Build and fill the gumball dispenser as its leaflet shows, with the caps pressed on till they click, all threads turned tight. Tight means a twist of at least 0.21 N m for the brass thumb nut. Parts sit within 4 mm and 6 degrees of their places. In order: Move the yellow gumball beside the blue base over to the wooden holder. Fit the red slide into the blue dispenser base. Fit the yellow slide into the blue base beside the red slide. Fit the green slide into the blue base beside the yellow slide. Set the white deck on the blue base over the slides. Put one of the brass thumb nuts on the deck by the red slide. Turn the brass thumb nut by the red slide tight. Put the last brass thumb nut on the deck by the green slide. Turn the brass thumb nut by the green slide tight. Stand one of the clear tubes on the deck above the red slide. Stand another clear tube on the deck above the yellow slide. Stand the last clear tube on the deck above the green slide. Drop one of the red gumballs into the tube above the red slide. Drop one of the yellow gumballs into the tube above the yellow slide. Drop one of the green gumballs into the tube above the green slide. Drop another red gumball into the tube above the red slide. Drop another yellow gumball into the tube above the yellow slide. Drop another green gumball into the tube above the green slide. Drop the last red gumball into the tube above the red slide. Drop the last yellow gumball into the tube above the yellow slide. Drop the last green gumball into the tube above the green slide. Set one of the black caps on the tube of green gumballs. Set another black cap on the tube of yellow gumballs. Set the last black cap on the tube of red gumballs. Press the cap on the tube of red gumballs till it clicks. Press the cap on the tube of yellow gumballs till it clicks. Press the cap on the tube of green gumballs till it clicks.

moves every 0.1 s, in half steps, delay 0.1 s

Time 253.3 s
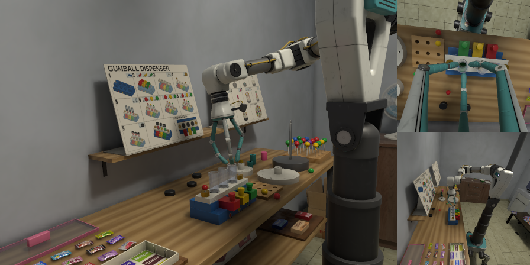C509 R525571528514598485413506452030t500478699i519511699m481511699e597482575

hold
hold
R489492509504502502500
R475492522508504506500t500498500i502501500m498501500
R457508547513506509500
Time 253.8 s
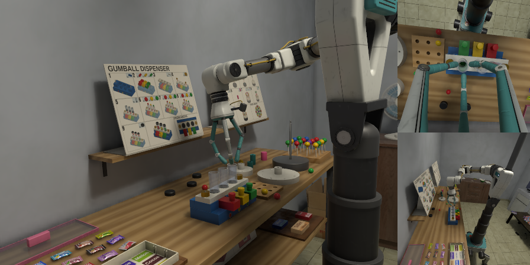C509 R523570529513598487412505453032t500477699i519511699m480511700e596481575

R446534565515506511500
R443560582513506511500
R443574590511506509500
R448580593511506509500e485530487
R450580593511506509500
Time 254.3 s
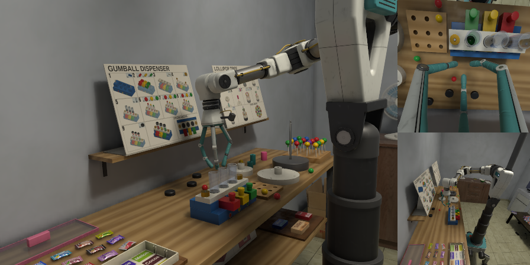C509 R512580544507600493410503457035t500476699i521512699m479512700e594485573

R449578589511504509500
R455574581511504509500
R466566560
R480554537506502506500
R491536515
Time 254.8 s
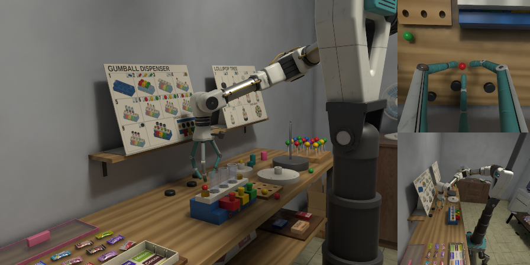C509 R502596562501600499409501459035t500476699i521512699m479512700e588492569

hold
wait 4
R500498498
hold
hold
R500510498
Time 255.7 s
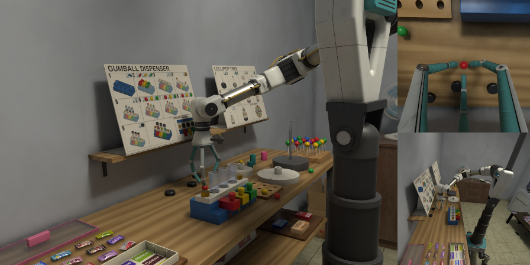C509 R501600563500600500409500460035t500476699i521512699m479512700e587494567

R500520498
R500528498
R500528498t500502500i498499500m503498500
R500520498t500507500i493496500m508496500
R502512496t500511500i490494500m510494500
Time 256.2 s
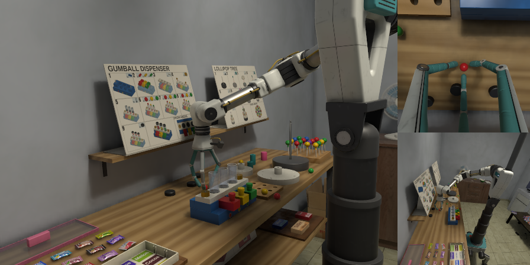C509 R501605563500600500408500460030t500478699i519511699m482510700e587497565

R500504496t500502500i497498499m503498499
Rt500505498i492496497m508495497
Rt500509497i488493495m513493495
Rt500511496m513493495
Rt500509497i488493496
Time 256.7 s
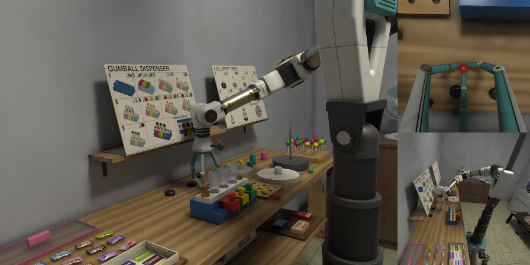C509 R501606563500600500409500460019t500484699i514508699m487508699e586498565

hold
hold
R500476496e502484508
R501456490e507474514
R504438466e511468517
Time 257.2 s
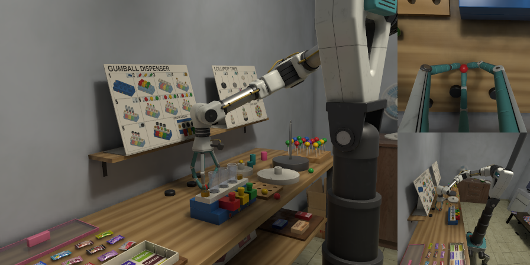C509 R501604563500600500409500460018t500484698i514508699m487508699e586497565

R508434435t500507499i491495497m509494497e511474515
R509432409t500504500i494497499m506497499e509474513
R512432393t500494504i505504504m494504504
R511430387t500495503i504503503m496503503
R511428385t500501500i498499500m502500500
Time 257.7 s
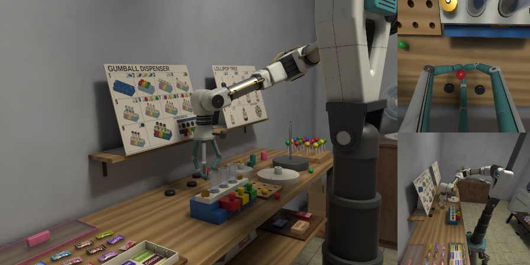C509 R503591549500600501409500460004t500489699i507504698m493503698e589491569

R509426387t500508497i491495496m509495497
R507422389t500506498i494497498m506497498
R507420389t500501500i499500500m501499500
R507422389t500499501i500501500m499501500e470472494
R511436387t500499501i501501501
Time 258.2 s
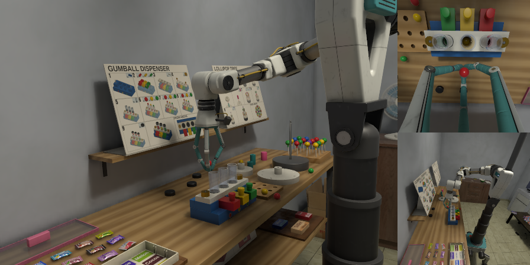C509 R505575526500600501408500460000t500492698i506502698m495503698e585487569

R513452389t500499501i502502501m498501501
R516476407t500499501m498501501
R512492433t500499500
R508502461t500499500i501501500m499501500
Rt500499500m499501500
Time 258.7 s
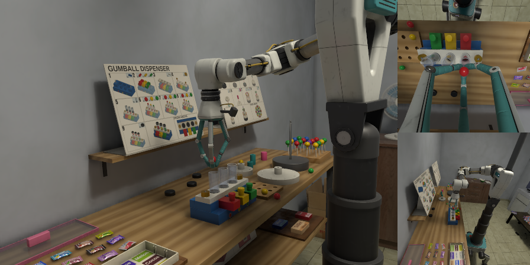C509 R508568507500600501409500460005t500490699i507504699m492504699e578485565

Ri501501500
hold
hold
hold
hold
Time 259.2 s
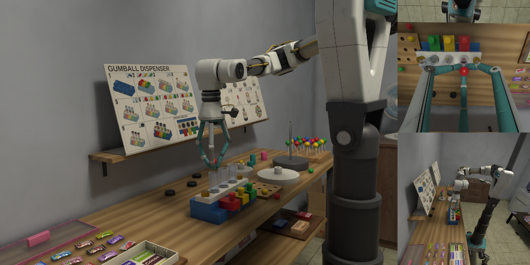C509 R509568505500600500409500460007t500490699i509505699m491505699e577486565

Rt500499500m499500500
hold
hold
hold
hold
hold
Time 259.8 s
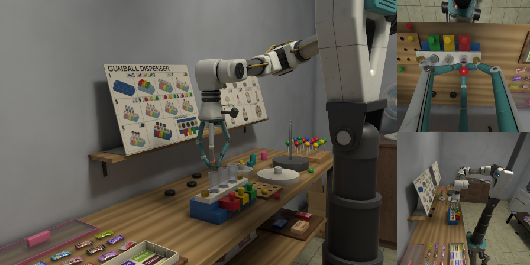C509 R509568505500600500409500460008t500489699i509505699m491505699e577486565

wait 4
R502504496i501500500m500501500
R502510498t500498500i503501500m498502500
R502512498t500496501i504502501m496502501
R500510498
R500506498t500492500i507504500m493504500
R500504496t500491500i508505500m492505500
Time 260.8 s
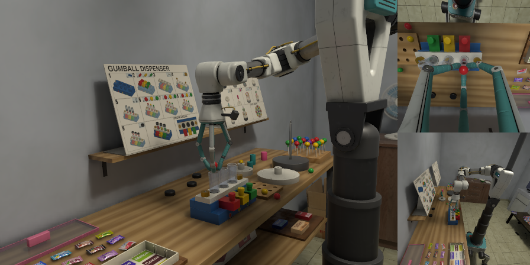C509 R509570506500600500408500460017t500485700i512507700m487507700e578487565

hold
Rt500497500
hold
hold
hold
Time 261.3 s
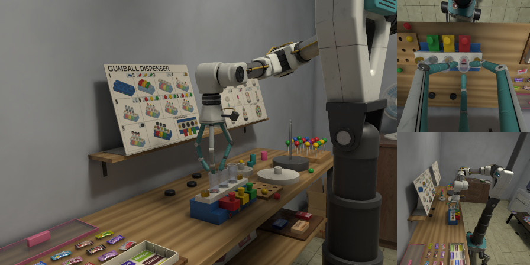C509 R509571505500600500408500460034t500477700i520512700m480512699e578488564

hold
R512488503
R527480512t500499500i501500500
R556480531
R583488545
